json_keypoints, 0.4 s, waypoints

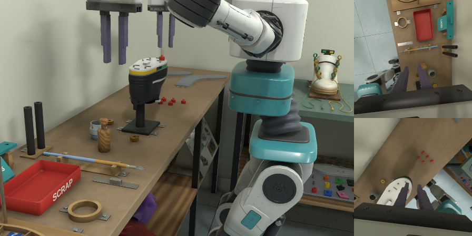R 411 -120 271, 0 -1 -100, -84 -54 0, 29. L 396 362 297, 0 0 -100, 100 -1 0, 30. Base. Camera -19 1282 485, 24 -91 -32, -96 -27 4
{"right": {"points": [410.9, -119.1, 391.4, 431.7, -106.6, 271.3, 390.2, -133.4, 271.5]}, "left": {"points": [396.4, 362.7, 417.1, 421.4, 362.4, 297.1, 371.4, 362.6, 297.1]}, "base": [0.0, 0.0, 0.000]}

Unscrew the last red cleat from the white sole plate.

{"right": {"points": [409.2, -78.0, 382.1, 432.4, -69.6, 262.1, 385.9, -86.4, 262.2]}, "left": {"points": [396.3, 363.2, 416.2, 421.2, 362.7, 296.2, 371.3, 362.9, 296.2]}}
